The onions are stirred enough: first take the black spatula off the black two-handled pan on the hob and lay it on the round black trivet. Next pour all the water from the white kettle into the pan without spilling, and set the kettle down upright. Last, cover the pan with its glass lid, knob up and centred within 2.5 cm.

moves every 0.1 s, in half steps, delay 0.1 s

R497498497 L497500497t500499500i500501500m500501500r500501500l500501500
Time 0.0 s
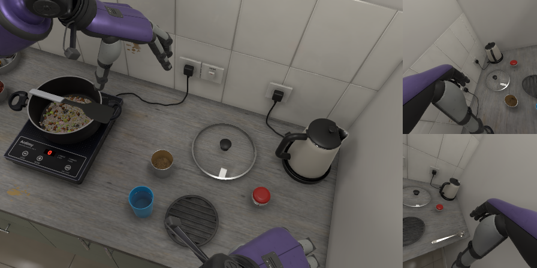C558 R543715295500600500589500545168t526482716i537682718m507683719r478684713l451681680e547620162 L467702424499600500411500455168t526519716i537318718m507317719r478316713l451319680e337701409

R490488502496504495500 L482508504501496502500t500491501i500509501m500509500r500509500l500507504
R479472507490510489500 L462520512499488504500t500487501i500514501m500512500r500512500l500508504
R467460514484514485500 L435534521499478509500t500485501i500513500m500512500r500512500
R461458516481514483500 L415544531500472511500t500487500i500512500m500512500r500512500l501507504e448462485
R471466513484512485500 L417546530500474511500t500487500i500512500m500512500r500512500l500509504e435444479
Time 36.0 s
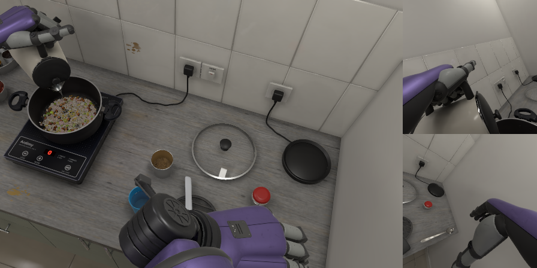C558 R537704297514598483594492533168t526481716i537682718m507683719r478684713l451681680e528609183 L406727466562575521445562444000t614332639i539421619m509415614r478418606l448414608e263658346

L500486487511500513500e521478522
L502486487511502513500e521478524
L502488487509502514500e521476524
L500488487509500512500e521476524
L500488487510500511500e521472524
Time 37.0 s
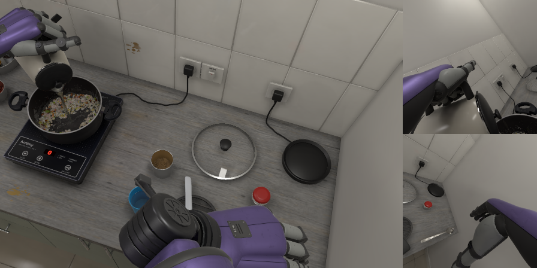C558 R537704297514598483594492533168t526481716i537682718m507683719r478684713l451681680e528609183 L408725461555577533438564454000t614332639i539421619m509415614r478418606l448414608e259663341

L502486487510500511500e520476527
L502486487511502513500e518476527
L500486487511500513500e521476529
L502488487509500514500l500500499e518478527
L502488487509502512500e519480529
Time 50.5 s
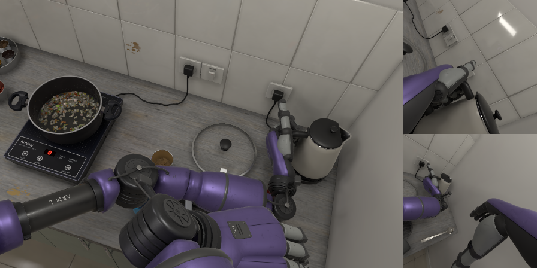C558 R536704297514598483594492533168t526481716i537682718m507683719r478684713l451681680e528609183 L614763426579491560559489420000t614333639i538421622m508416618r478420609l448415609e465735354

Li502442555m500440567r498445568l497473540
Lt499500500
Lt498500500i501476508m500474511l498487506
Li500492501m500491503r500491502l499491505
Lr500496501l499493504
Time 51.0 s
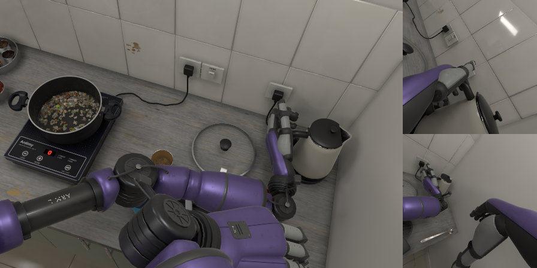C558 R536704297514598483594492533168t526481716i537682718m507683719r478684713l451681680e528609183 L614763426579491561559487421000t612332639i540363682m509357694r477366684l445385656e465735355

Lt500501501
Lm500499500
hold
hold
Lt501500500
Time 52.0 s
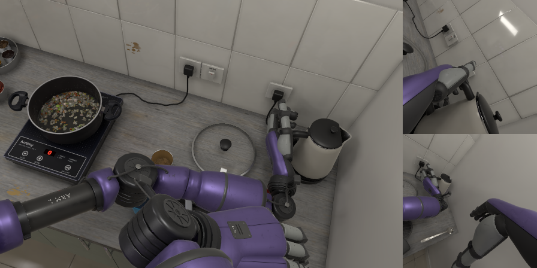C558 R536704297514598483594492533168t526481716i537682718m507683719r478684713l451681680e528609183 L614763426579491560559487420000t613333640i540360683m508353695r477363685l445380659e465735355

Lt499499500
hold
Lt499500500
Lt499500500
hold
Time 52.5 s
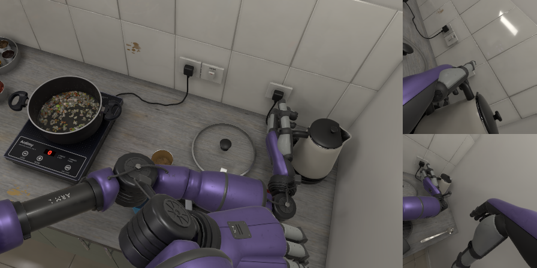C558 R536704297514598483594492533168t526481716i537682718m507683719r478684713l451681680e528609183 L614763426579492561559487421000t613333640i540360683m508353695r477363685l445380659e465735355

Lt499500500
hold
hold
hold
hold
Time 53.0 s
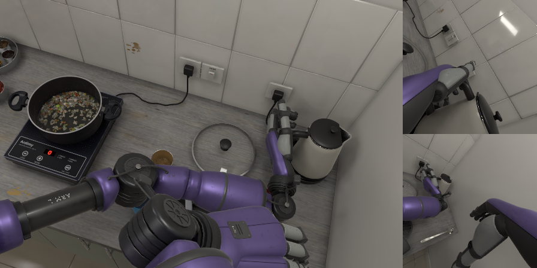C558 R536704297514598483594492533168t526481716i537682718m507683719r478684713l451681680e528609183 L614763426579491560559487420000t612332640i540360683m508353695r477363685l445380659e465735355

hold
hold
hold
Lt501500500
hold
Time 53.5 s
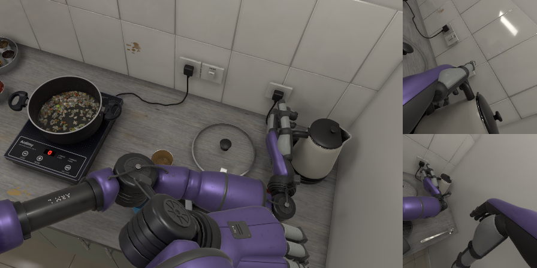C558 R536704297514598483594492533168t526481716i537682718m507683719r478684713l451681680e528609183 L614763426579491560559487420000t612332640i540360683m508353695r477363685l445380659e465735355

hold
hold
hold
hold
Lt499500500
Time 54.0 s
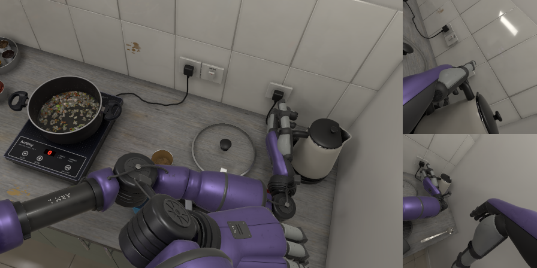C558 R536704297514598483594492533168t526481716i537682718m507683719r478684713l451681680e528609183 L614763426579491560559487421000t613333640i540360683m508353695r477363685l445380659e465735355

hold
hold
hold
hold
hold
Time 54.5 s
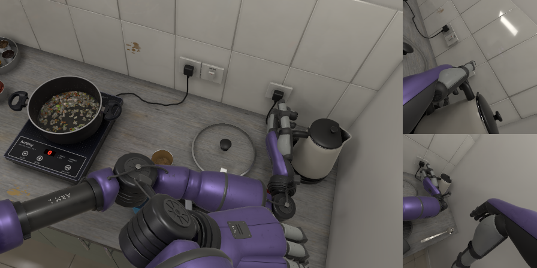C558 R536704297514598483594492533168t526481716i537682718m507683719r478684713l451681680e528609183 L614763426579491560559487420000t612333639i540360683m508353695r477363685l445380659e465735355

hold
hold
hold
hold
hold
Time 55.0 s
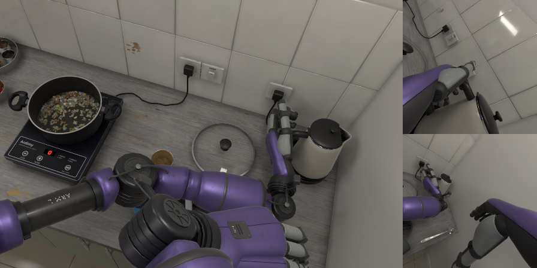C558 R536704297514598483594492533168t526481716i537682718m507683719r478684713l451681680e528609183 L614763426579491560559487420000t612333639i540360683m508353695r477363685l445380659e465735355

hold
hold
hold
hold
hold
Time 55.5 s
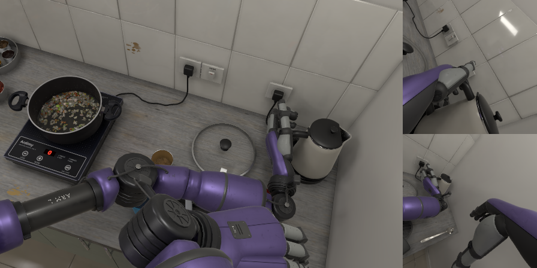C558 R536704297514598483594492533168t526481716i537682718m507683719r478684713l451681680e528609183 L614763426579491560559487420000t612333639i540360683m508353695r477363685l445380659e465735355

Lt501500501
hold
hold
Lt500501500
L487498500502502499500t501501500
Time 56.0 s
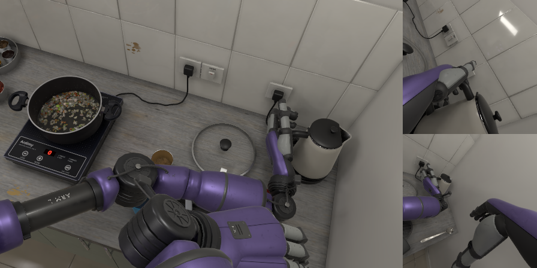C558 R536704297514598483594492533168t526481716i537682718m507683719r478684713l451681680e528609183 L614763426579492561559487421000t614333640i540360683m508353695r477363685l445380659e465735355

L470492500502508499500t500501500
L456486501500512500500t499499500
L448482502503516501500t498499500e447494566
L448480502504520501500
L448480502505524502500e437476572
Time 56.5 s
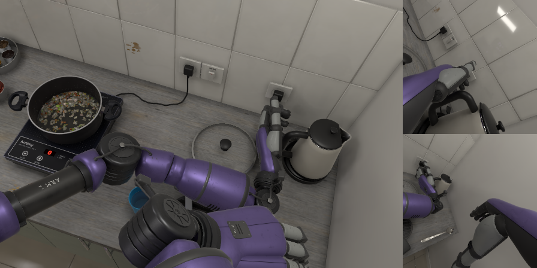C558 R536704297514598483594492533168t526481716i537682718m507683719r478684713l451681680e528609183 L605761425584493553552488416000t613333640i540360683m508353695r477363685l445380659e453733371

L448478502503526503500e435452572
L446476503504532505500e431434574
L446476503505536507500e418438572
L446478503505538509500
L448480502505538509500
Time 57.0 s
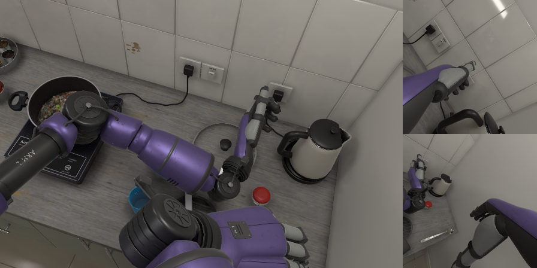C558 R536704297514598483594492533168t526481716i537682718m507683719r478684713l451681680e528609183 L592756423596497529528492404000t613333640i540360683m508353695r477363685l445380659e429718395

L451478501505538509500
L453476500506540511500
L453478500506540511500
L454478502504538511500
L454480502504536511500
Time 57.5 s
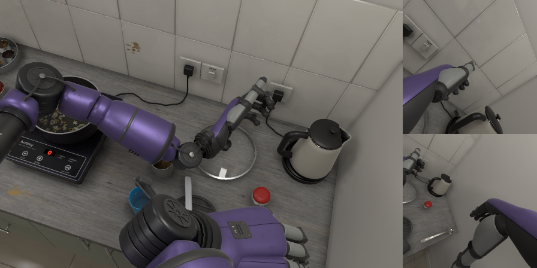C558 R536704297514598483594492533168t526481716i537682718m507683719r478684713l451681680e528609183 L581751421600505494494497400000t613333640i540360683m508353695r477363685l445380659e399707409

L456480501506536511500
L456484501507536512500
L457486505507536514500
L456492507508534516500
L457498509511530517500
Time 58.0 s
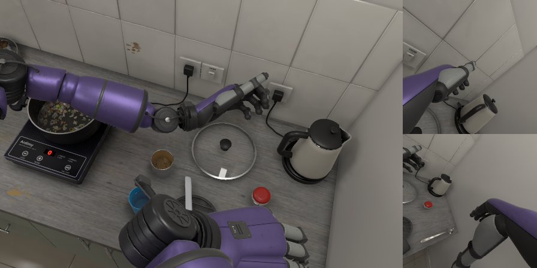C558 R536704297514598483594492533168t526481716i537682718m507683719r478684713l451681680e528609183 L570748419590517461460499408000t613333640i540360683m508353695r477363685l445380659e376700413

L459508511514526521500
L462516514514524522500
L465520515517522524500
L466524512520520525500
L472516506523518522500
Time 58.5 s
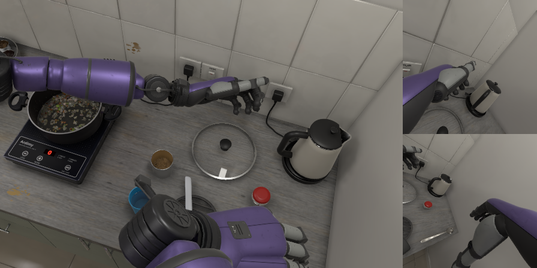C558 R537704297514598483594492533168t526481716i537682718m507683719r478684713l451681680e528609183 L559754421571540443438498422000t613333640i540360683m508353695r477363685l445380659e367699413

L476514498525516523500
L480508492527514522500
L483504487529514521500
L482502481532516523500
L484498478531516521500
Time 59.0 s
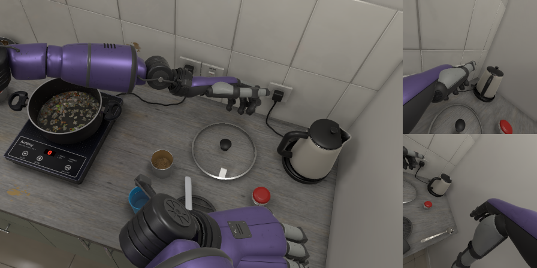C558 R537704297514598483594492533168t526481716i537682718m507683719r478684713l451681680e528609183 L552760420552566446427501432000t613333640i540360683m508353695r477363685l445380659e368689413

L486496478531514521500
L486498473531514521500
L486498473531516521500
L487500471531516521500
L487500471531516521500
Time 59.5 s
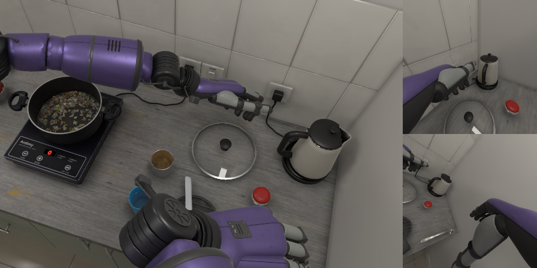C558 R536704297514597483594492533168t526481716i537682718m507683719r478684713l451681680e528609183 L547762416532587462418505442000t613333640i540360683m508353695r477363685l445380659e372678412

L487500469529516521500
L487500469529516521500
L486502467529518521500
L488504466529518521500
L487504469526514520500
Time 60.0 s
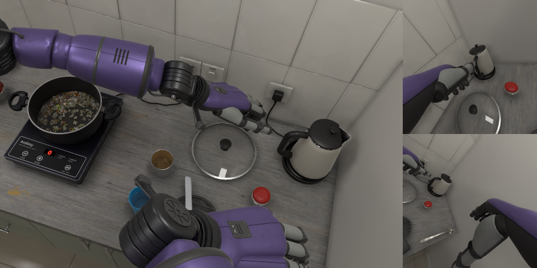C558 R536704297514597483594492533168t526481716i537682718m507683719r478684713l451681680e528609183 L543763410511598486411503455000t613333640i540360683m508353695r477363685l445380659e379669411

L490502474521512516500
L491502482515510512500
L494502489507506508500
hold
hold
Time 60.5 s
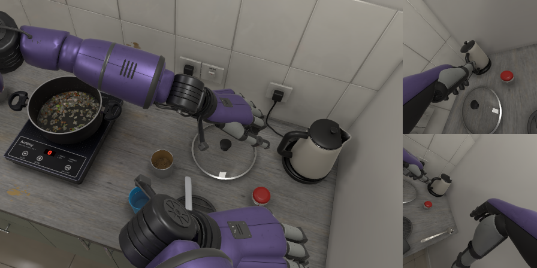C558 R536704297514598483594492533168t526481716i537682718m507683719r478684713l451681680e528609183 L540765407500600501408500462000t613333640i540360683m508353695r477363685l445380659e386663409

L497498497
hold
hold
hold
Lt507507505i500498507m500499501
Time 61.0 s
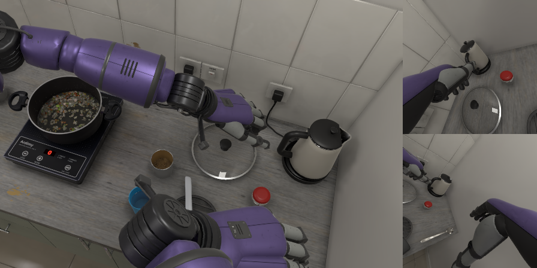C558 R536704297514598483594492533168t526481716i537682718m507683719r478684713l451681680e528609183 L540765407499600500407499462000t613333640i540360683m508353695r477363685l445380659e387663409

Lt521546531i499488524m500494507r500496505l500499502
Lt504600562i498472533m499485515r500484516l502488515
Lt447642571i497462523m499474520r501474522l504462524
Lt397634544i497479510m499477515r501467519l505448517
Lt421579514i498497502r501471510l504457502
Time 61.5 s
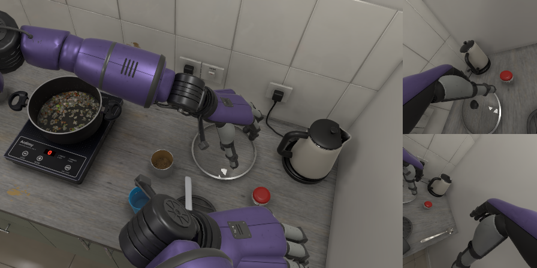C558 R537704297514598483594492533168t526481716i537682718m507683719r478684713l451681680e528609183 L540765407499600500407499462108t595459716i538320718m508329715r477339706l447350682e387663409

Lt456538496i500499500m500492503l503485498
Lt486513496l502496498
Ll501498499
hold
hold
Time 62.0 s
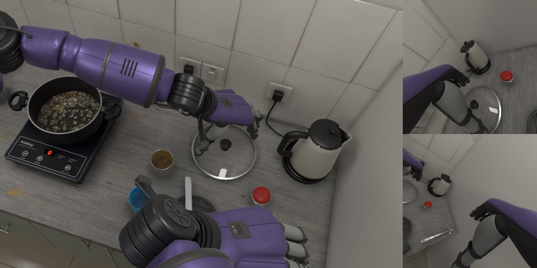C558 R537704297514598483594492533168t526481716i537682718m507683719r478684713l451681680e528609183 L540765407499600500407500462168t527518716i537318718m507317720r478316712l451322682e387663409

hold
Ll500498499
hold
Lt499492501i500506501m500502499r500504500l500503501
L500510506t500484501i500514501m500511499r500512500l501509505e537504495
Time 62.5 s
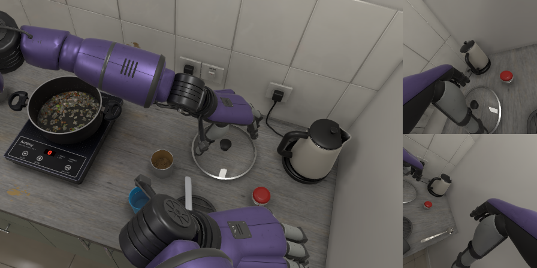C558 R537704297514598483594492533168t526481716i537682718m507683719r478684713l451681680e528609183 L540765407499600500407500462168t527518716i537318718m507317720r478316712l451319680e387663409

L502524518t500484501i500514501m500512500r500513500l500507504e541510496
L504532524t500487500i500511499m500513500r500513500e539516496
L503532526t499487500i500511500m500513500r500513500l500506503
L503532525t499487500i500511500m500512500r500513500l501510504
L503530525t500486500i500513500m500512500r500513500l501510504
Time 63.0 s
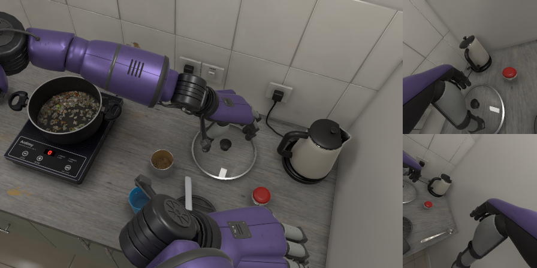C558 R537704297514598483594492533168t526481716i537682718m507683719r478684713l451681680e528609183 L542772412498600500407498462129t526493718i537340719m508337719r478338712l451331686e389665409

L503532520t500488500i500512500m499512500r500513501l500508503
L502536518t500490500i500512500m499512500r500513501l500509503
L501534515t500491500i500512500m500512500r500512500l500516502
L499530509t500491500i500512500m500512500r500512500l500514501
L498526505t500492500i500512500m500512500r500512500l500510499
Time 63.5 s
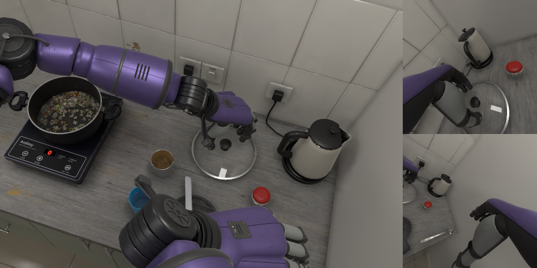C558 R537704297514598483594492533168t526481716i537682718m507683719r478684713l451681680e528609183 L543782418498600500407498462091t526476718i537360719m507357719r478358713l452353692e392670409

L497526503t500492500i500505500m500511500r500505500l500509499e538516495
L498528501501500497500t500499500i500504500m500505500r500505500l500504500e540516494
L498526501t500498500m500503500l500506500
L496518499t500501500m500500501
Lt501493500i500504500m500502500l500503500
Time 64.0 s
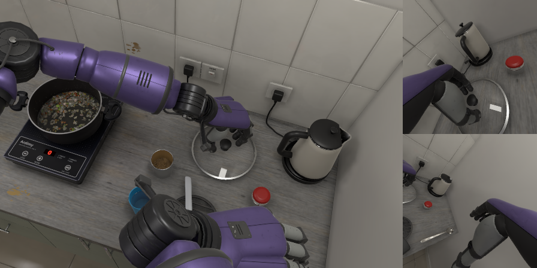C558 R537704297514598483594492533168t526481716i537682718m507683719r478684713l451681680e528609183 L543790419499600500407499462073t526469718i537370719m507369719r478369713l452364691e394673409

Lt500499500i500501500m500501500
Lt500499500i500499500
hold
L497500499
L497500499
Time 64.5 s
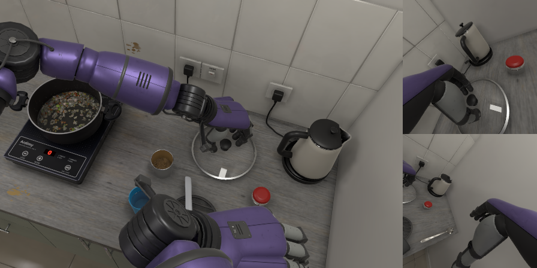C558 R537704297514598483594492533168t526481716i537682718m507683719r478684713l451681680e528609183 L543790419500600500407500462070t526466718i537370719m507370719r478369713l452365691e394673409

L497500499
L497500499
hold
hold
hold
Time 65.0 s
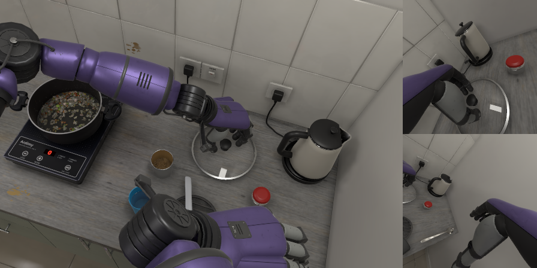C558 R536704297514598483594492533168t526481716i537682718m507683719r478684713l451681680e528609183 L544790419500600500407500462070t526466718i537370719m507370719r478369713l452365691e394673409

hold
hold
hold
hold
hold
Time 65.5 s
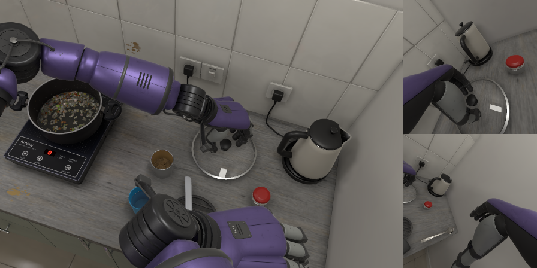C558 R536704297514598483594492533168t526481716i537682718m507683719r478684713l451681680e528609183 L543790419500600500407500462070t526466718i537370719m507370719r478369713l452365691e394673409

hold
hold
hold
hold
hold
